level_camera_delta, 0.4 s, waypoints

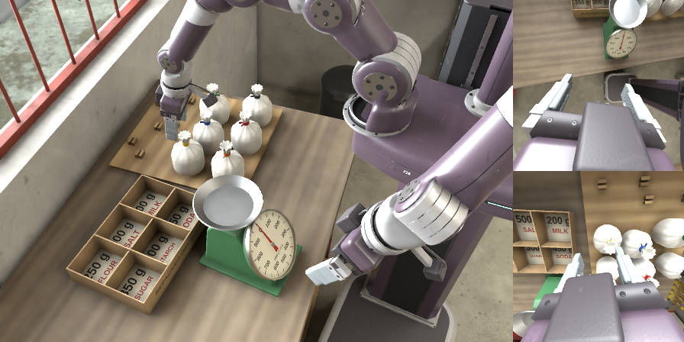R -206 867 919, -13 99 6, 21 -4 98, 61. L 118 665 419, -36 88 30, 63 0 77, 94. Base. Camera 1862, -1 75 66, 100 1 0

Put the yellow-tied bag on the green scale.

R508518525497527501499 L500500500 B500500500
